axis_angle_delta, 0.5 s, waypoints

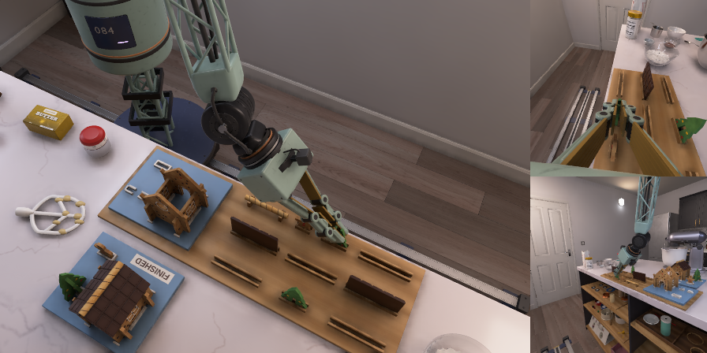R 843 585 62, 36 61 -71, 86 -51 0, 7. Base. Camera 1246 427 892, -55 2 -84, 4 100 0

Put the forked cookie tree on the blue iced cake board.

position: 0.0 0.0 1.1; gripper: 0.8
base: 0.0 0.0 0.0
